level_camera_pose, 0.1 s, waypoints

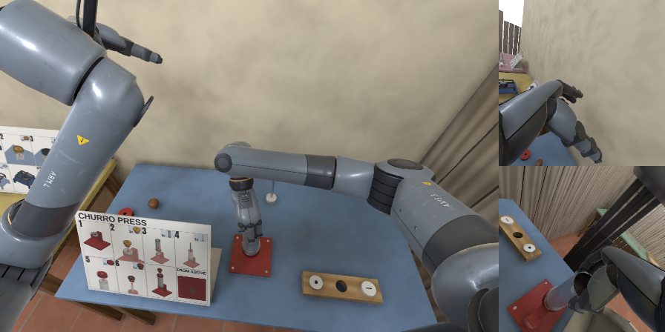R 7 609 319, 0 100 0, 19 0 -98, 44, tips 17 11 124, 26 71 124, 6 72 124, -14 43 56. L -221 159 440, 32 50 80, 89 13 -44, 96, tips 17 13 122, 29 -106 124, 6 -107 125, -18 -107 121. Base. Camera 1658, 0 74 68, 100 0 0
R502652330500600500519500402044t500500500i500500500m500500500r500500500 L445540360532550580589513456096t500500500i500500500m500500500r500500500 B500500500

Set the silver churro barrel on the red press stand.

R502653330500600500519500402029t503532494i499485496m500485495r500499500
